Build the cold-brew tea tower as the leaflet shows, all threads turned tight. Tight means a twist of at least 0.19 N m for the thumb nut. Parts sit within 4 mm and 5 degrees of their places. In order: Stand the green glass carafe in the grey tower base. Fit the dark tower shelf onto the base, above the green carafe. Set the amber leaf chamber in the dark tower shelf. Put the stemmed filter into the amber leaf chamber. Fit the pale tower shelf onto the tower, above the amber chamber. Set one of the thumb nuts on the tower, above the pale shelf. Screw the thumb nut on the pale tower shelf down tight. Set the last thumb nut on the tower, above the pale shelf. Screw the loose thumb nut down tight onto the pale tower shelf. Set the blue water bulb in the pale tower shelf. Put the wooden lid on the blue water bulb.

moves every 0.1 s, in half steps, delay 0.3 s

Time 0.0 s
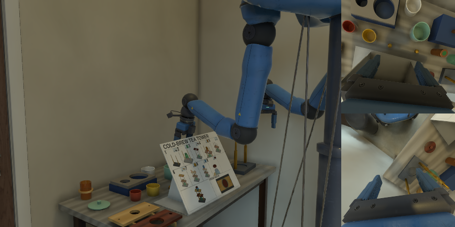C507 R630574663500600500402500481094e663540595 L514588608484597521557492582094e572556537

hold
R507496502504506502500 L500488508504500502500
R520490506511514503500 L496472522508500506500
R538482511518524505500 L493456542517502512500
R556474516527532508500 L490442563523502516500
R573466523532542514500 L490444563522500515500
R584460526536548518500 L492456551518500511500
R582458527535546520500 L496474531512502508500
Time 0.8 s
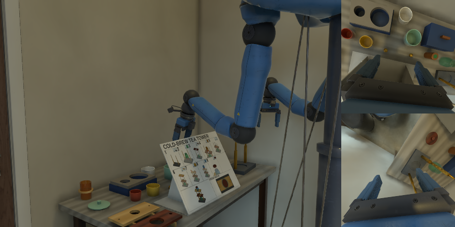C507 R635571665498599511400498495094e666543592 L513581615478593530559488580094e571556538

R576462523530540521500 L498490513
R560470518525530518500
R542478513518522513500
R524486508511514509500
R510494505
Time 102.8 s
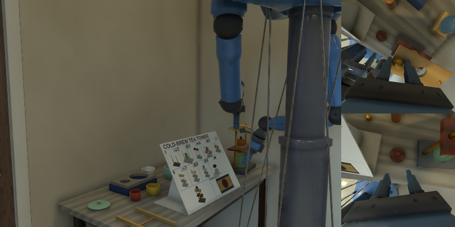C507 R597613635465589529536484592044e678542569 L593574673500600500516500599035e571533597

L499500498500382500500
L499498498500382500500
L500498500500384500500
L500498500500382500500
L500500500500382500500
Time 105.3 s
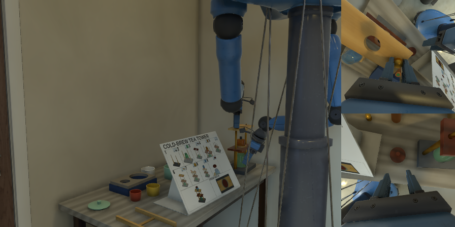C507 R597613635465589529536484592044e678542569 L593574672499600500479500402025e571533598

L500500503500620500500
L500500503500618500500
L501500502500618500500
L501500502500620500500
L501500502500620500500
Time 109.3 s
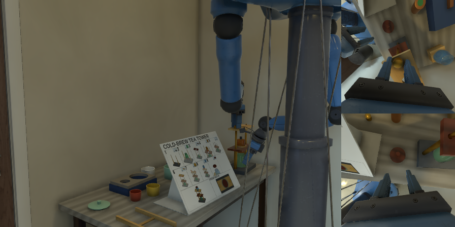C507 R597613635465589529536484592044e678542569 L593574672500600501455500589035e571533597

L500498500500386500500
L500500500500386500500
L500500500500384500500
L500498500500384500500
L500498500500386500500
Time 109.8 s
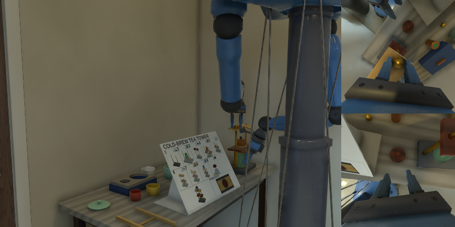C507 R597613635465589529536484592044e678542569 L593574673500600501400500500035e571533597

L500500500500386500500
L499500498502386499500
L499498498502386499500
L500498500500386500500
L500500500500384500500
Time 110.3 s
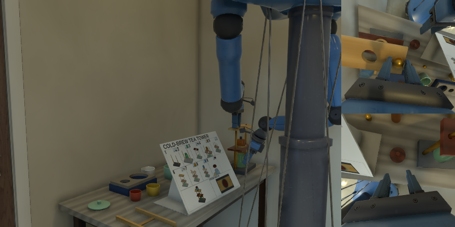C507 R597613635465589529536484592044e678542569 L593574673499600500454499411035e571533598

L500500500500410500479
L500500500500458500500
hold
hold
hold
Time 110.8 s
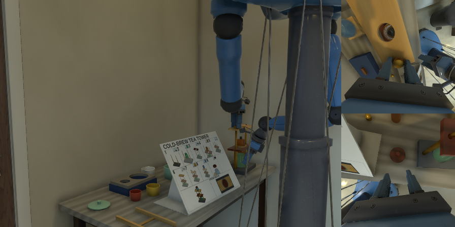C507 R597613635465589529536484592044e678542569 L593574672500600500545500411035e571533598

hold
L500500500500528500500
L500500500500574500500
L498500501500606500500
L498500501500616500500
L498500501500616500500
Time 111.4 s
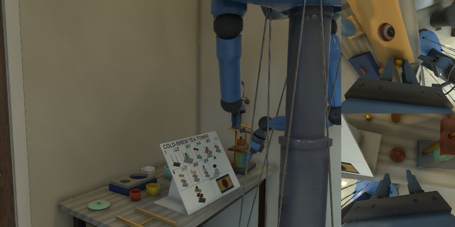C507 R597613635465589529536484592044e678542569 L593574672500600499539500408025e571533598

L500500503500616500500
L500500503500618500500
L500500503500618500500
L500500503500616500500
L500500503500616500500
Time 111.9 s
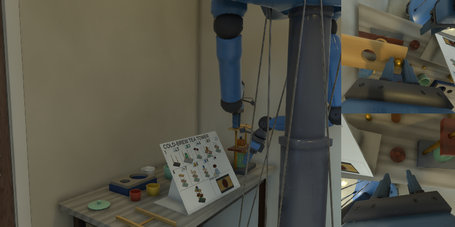C507 R597613635465589529536484592044e678542569 L593574672499600500438500422025e571533598

L500500503500618500500
L500500503500618500500
L500500503502618499500
L501500502502618499500
L501500502500618500500
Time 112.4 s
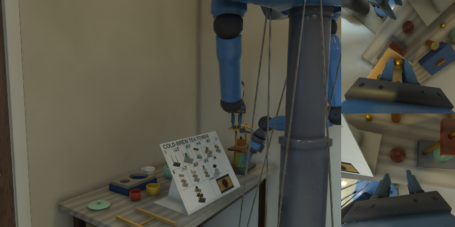C507 R597613635465589529536484592044e678542569 L593574672500600500403500522025e571533597

L501500502500616500500
L501500502500616500500
L501500502500618500500
L498500501500620500500
L497500503502620499500
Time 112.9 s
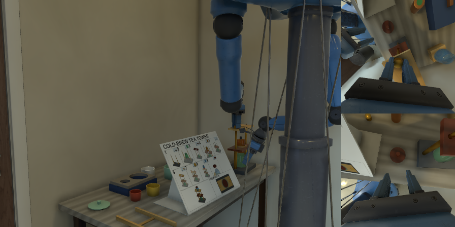C507 R597613635465589529536484592044e678542569 L593574672501600500477500597025e571533597

L500500503500592500500
L501500502500544500500
hold
hold
L501500502500544500500
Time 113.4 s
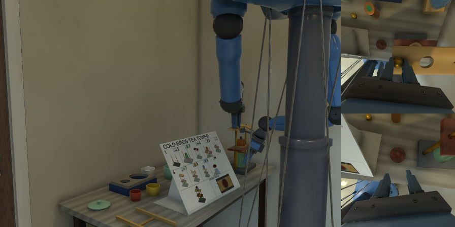C507 R597613635465589529536484592044e678542569 L593574672500600499575500567025e571533598

L501500502500588500500
L501500502502602499500
L501500502502596499500
L502500499500560500500
L502500499500522500500
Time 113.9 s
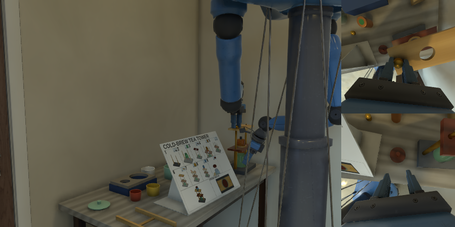C507 R597613635465589529536484592044e678542569 L593574672500600499593500538026e571532598

hold
hold
L500498500500500500510
hold
hold
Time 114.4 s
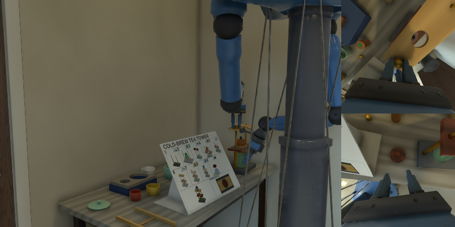C507 R597613635465589529536484592044e678542569 L593574673500600500600500493025e571533598

hold
hold
hold
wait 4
L502490499
L500472497
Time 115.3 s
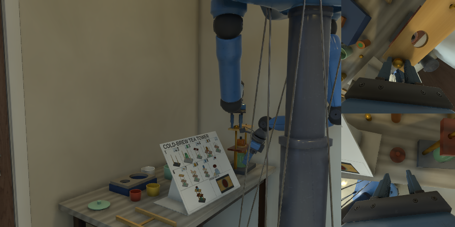C507 R597613635465589529536484592044e678542569 L593574673500600500600500493035e571533598

L497458503503490497500
L489456509509472492500
L471470516515448487500
L451496522520428481500
L435518528520416474500
L423534526516410469500
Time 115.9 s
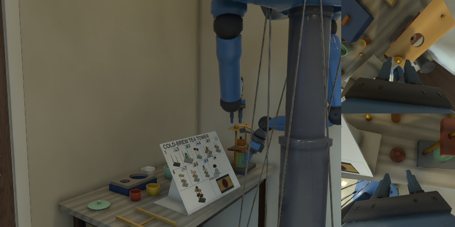C507 R597613635465589529536484592044e678542569 L592566673503600503600497503035e570532598

L420548519511408466500
L418558510504408463500
L418562495495406463506
L420564478488404463500
L425564458482404466500
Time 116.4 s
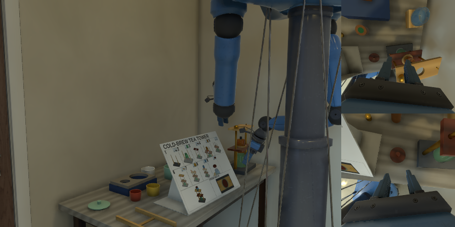C507 R597613635465589529536484592044e678542569 L574572680516595526564470570035e560538588

L429562442475404469500
L436560434467406473500
L442556429463406476500
L446552431459408482500
L450550435457408486500
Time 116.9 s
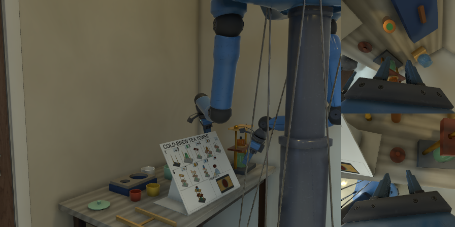C507 R597613635465589529536484592044e678542569 L552590672520593531473475593041e554542575

L450546442457408489500
L454542453457408489500
L456540461457408491509
L458540467456408497500
L463542474456410500500
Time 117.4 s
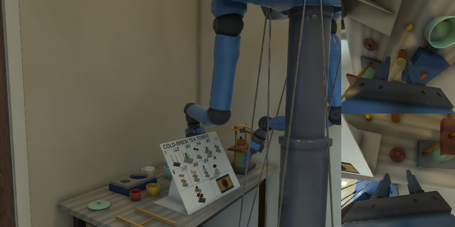C507 R597613635465589529536484592044e678542569 L537604653518598511408513537041e552543571

L471546480457416501500
L480546482464428503500
L491540486473446504500
L498532491481466505500
L501520494490482503500
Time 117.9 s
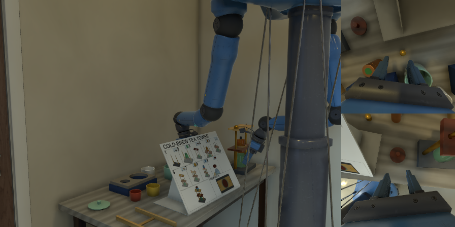C507 R597613635465589529536484592044e678542569 L526617645523597487416513448050e545539582

L502510496496492501500
L502504499498496501500
hold
hold
hold
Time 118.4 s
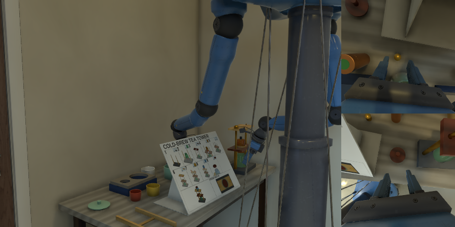C507 R597613635465589529536484592044e678542569 L525624642525594479435500424050e542536589

hold
L505516496
L509532492
L511542491
L509544492
L508538494
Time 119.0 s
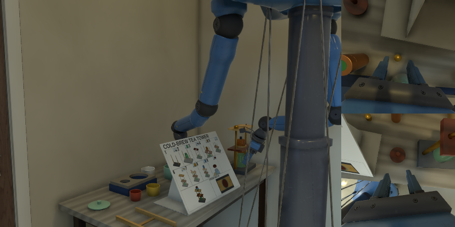C507 R597613635465589529536484592044e678542569 L526627642525594479436500424050e542536589

L507528496
L505514496
hold
hold
L500500500502500499464
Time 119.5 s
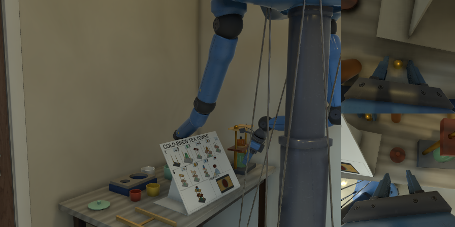C507 R597613635465589529536484592044e678542569 L529637640525594479436500424050e540534594

L500500500
L500500500500500500500
hold
hold
hold
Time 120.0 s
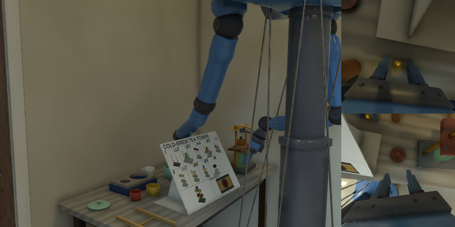C507 R597613635465589529536484592044e678542569 L529637640525594479436501424050e540534594

hold
hold
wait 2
L500482500
L500462503501494502500
L499444511504480505500
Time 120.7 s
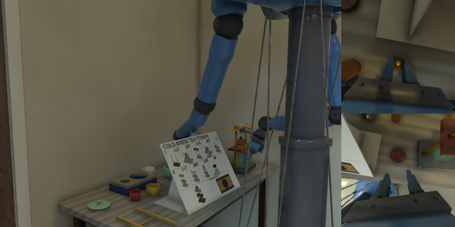C507 R597613635465589529536484592044e678542569 L529637640525594479436500424025e540534594

L501430523508466506500
L503422542512448508500
L508420558516434510500
L518416560519428508500
L530412556524426504500
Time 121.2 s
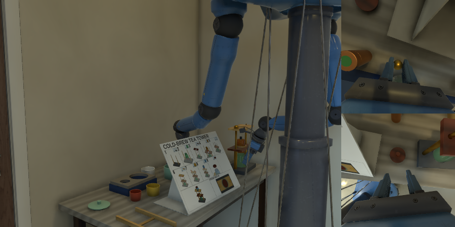C507 R597613635465589529536484592044e678542569 L528621646524597491457503410025e546540581

L538408546524430501500
L546404540524434498500
L548402536523438497500
L548402536521440494500
L546402537518442490500
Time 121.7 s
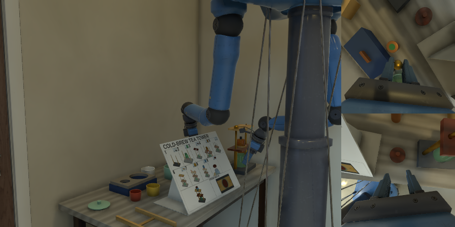C507 R597613635465589529536484592044e678542569 L535599659515596522515519403025e552543572

L542404538515444490500
L538412536514450489500
L533422535513456487500
L526438525510466490500
L517458517505476493500
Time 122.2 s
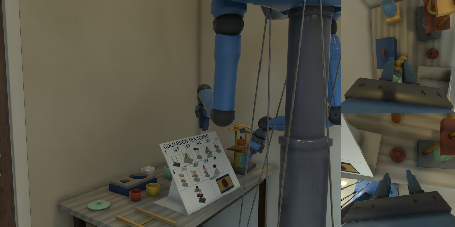C507 R597613635465589529536484592044e678542569 L548572669503590544565532431025e556544567

L509480508502488496500
L503494503502496499500
hold
hold
B500500499
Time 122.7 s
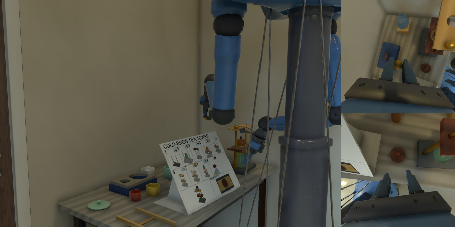C507 R597613635465589529536484592044e678542569 L553560674498587549581530450025e557543573

B501499491
B502498475
B503497458
B504497446
B505496439
B505496436
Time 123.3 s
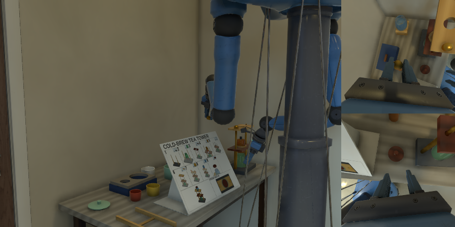C507 R600613636467589530539484591044e679542567 L557560676500587549580530448025e558543575

B504496438
B504496447
B503497461
B502499477
hold
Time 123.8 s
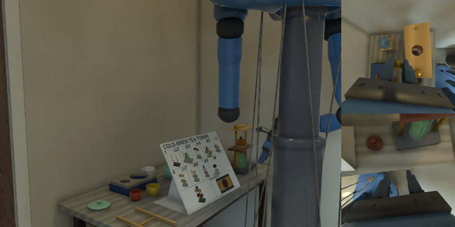C507 R625613640475589537560485578044e683542553 L593560690512587548564530429025e569543592

hold
hold
hold
hold
hold
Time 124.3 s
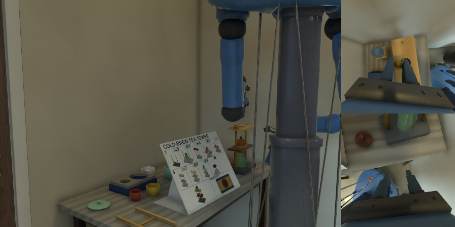C507 R630613640477589539565484574044e684542550 L602560692514587547560530426025e571543595

L512498507491492495500
L520498517484484488500
L528500524474476484500
L533504527471470482500
L533506527474474485500
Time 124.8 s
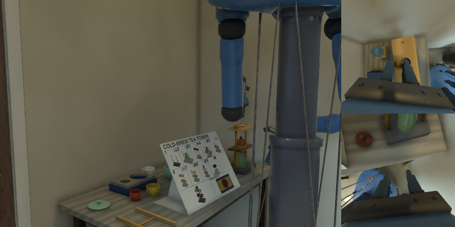C507 R630613640477589539565484574044e684542550 L603560693515588544564525427025e573542599

L527508521480482490500
L516508512489490496500
L507506504495496497500
L501504498498498499500
hold
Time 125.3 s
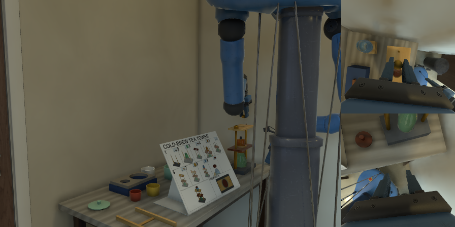C507 R630613640477589539565484575044e684542550 L611562700519594527580501440025e577537613

hold
hold
hold
L507504511
L513508522
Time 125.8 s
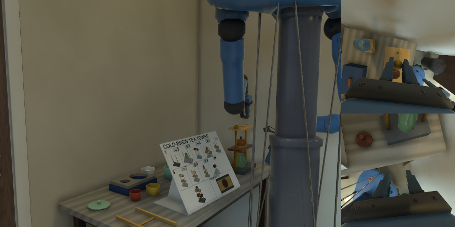C507 R630613640477589539565484574044e684542550 L611563699519595526581500441025e577536613

L514514527
L514520527
L512524519
L505524508
L502514501
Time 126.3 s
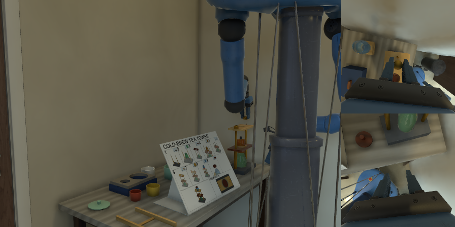C507 R630613640477589539565484574044e684542550 L614565703519595526581500441025e579535616

hold
hold
hold
hold
L500504500
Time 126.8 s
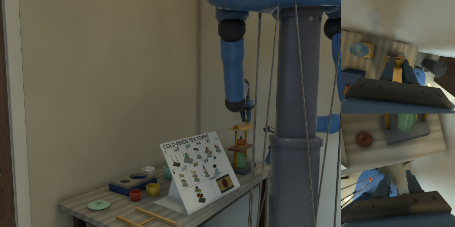C507 R630613640477589539565484575044e684542550 L615570706519595526581500441025e579534618

L500506500
L500508500
L498508499
L500498500
L498498499
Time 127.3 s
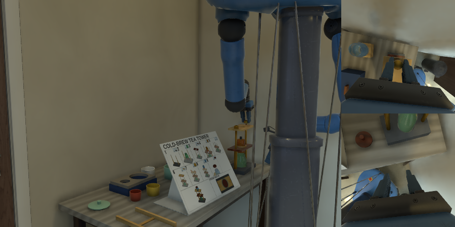C507 R630613640477589539565484575044e684542550 L615571706519595526581500441025e579534617

hold
L500500500
hold
hold
hold
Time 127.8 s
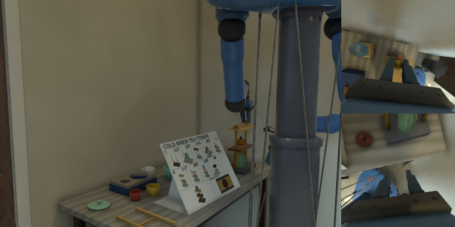C507 R630613640477589539565484575044e684542550 L615571706519595526581500441025e579534617

L498502499
L498506499
L500508500
L499512502
L499508502
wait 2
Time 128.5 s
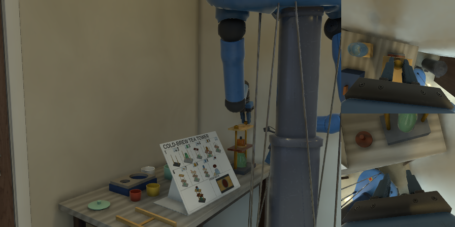C507 R630613640477589539565484574044e684542550 L615572706519595526581500441025e579534617

L499500502500500500515
hold
hold
hold
L500500500499500502500
L498498499492498505500
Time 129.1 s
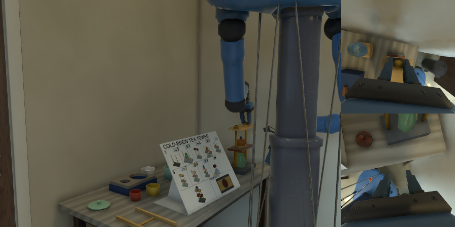C507 R630613640477589539565484575044e684542550 L615573706519595526581500441040e579535617

L498498496484496511500
L498500496475494518500
L498502496469494521500
L498504496473494518500
L498504496482494515474
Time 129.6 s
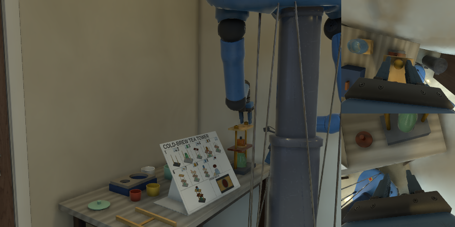C507 R630613640477589539565484574044e684542550 L615573706513598518582500443040e581533620

hold
L500498500497500501500
hold
L497498501
hold
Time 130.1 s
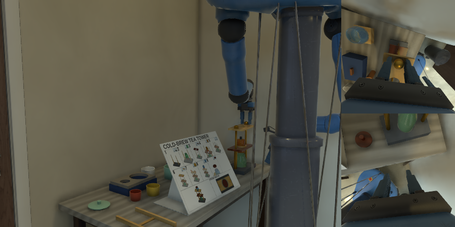C507 R630613640477589539565484574044e684542550 L615574705500600500584500446025e586525631

hold
hold
L497498501500508500500
L497500501500538500500
L497504501500568500500
L497504501500580500500
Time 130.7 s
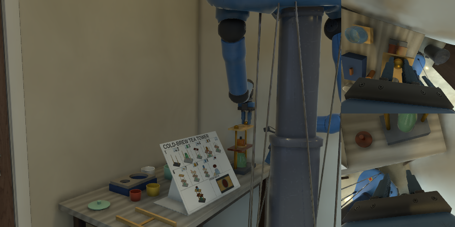C507 R630613640477589539565484574044e684542550 L615574705500600500584500446025e586524631

L495504501500582500500
L495504501500582500500
L495504501500582500500
L496504502500582500500
L496504502500584500500
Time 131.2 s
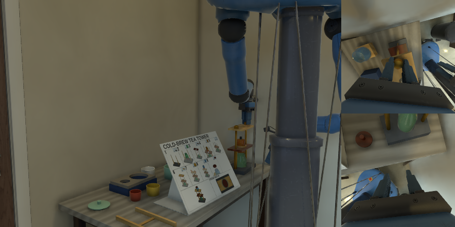C507 R630613640477589539565484574044e684542550 L615574705500600500541500409025e586524631

L495504504501584498500
L495502504500582500500
L495504504502582501500
L495504504502584501500
L495504504500584500500
